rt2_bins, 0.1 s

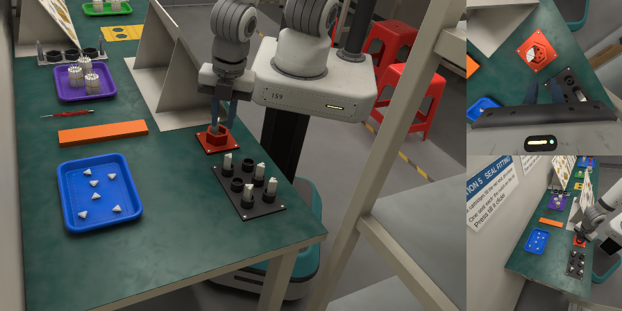R 406 -143 98, 0 -1 -100, -4 100 -1, 24. Camera 1114 -19 579, -77 -10 -62, -20 97 10

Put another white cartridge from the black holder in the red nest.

0 143 137 128 128 128 120 200
